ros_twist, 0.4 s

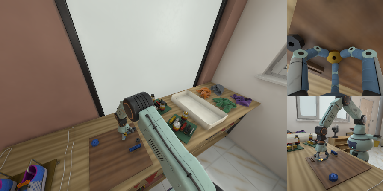R 554 109 6, -1 0 -100, -9 100 0, 32, tips 0 -25 132, 20 11 132, -20 12 132. Base. Camera 48 172 780, 73 -36 -58, -44 -90 0

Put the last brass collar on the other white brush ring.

twist: {linear: {x: -0.030, y: -0.075, z: 0.091}, angular: {x: 0.00, y: 0.00, z: -0.12}}
gripper: {position: 0.017}
thumb: {thumb_x: 0.000, thumb_y: 0.000, thumb_z: 0.000}
index: {index_x: 0.000, index_y: 0.000, index_z: 0.000}
middle: {middle_x: 0.000, middle_y: 0.000, middle_z: 0.000}
cmd_vel: {linear: {x: 0.000, y: 0.000}, angular: {z: 0.000}}
